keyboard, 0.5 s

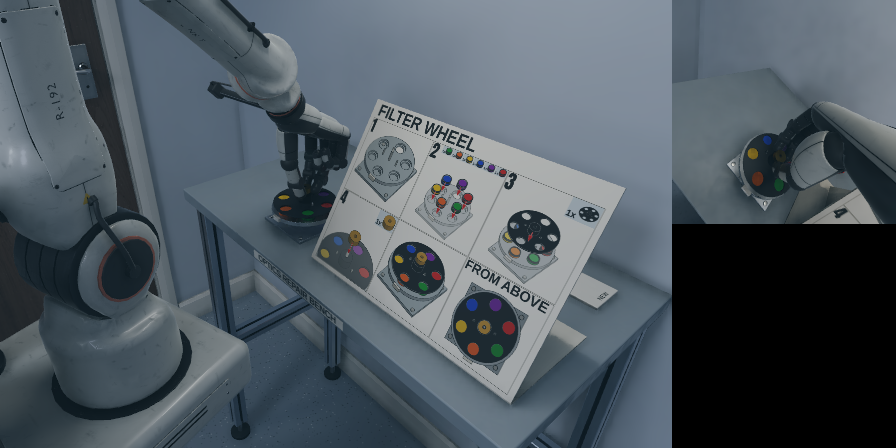R -57 466 892, -1 100 -1, 53 1 85, 13, tips 21 49 176, 34 86 178, 8 79 177, -14 57 90, -30 57 81. Base. Camera 1408, 0 53 85, 100 0 0

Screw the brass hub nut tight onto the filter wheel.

> a1 f1 e15 x13 thumb 1 8 -4 index 0 -4 -2 middle 0 -4 -2 ring 0 1 -7 little -1 2 -5
